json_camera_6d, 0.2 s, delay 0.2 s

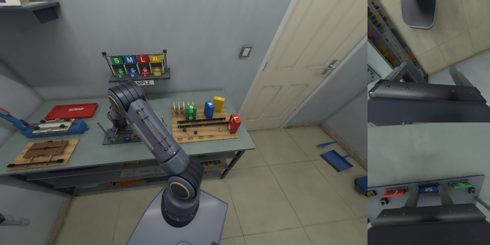R -380 102 826, -10 63 77, -99 3 -15, 49. L -469 315 302, 0 66 75, -45 67 -59, 110. Base. Head -63 49. Camera 737, 0 -66 -75
{"right": {"position": [-0.380, 0.102, 0.826], "rotation": [0.113, 0.773, -0.625, -0.989, 0.026, -0.146], "gripper": 0.049}, "left": {"position": [-0.469, 0.315, 0.302], "rotation": [0.894, 0.338, -0.294, -0.448, 0.674, -0.587], "gripper": 0.110}, "base": [0.000, 0.000, 0.000], "head": [-1.106, 0.854]}

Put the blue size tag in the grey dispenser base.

{"right": {"position": [-0.382, 0.106, 0.831], "rotation": [0.115, 0.774, -0.623, -0.993, 0.085, -0.078], "gripper": 0.039}, "left": {"position": [-0.470, 0.315, 0.302], "rotation": [0.894, 0.339, -0.294, -0.448, 0.674, -0.587], "gripper": 0.110}, "base": [0.000, 0.000, 0.000], "head": [-1.104, 0.854]}
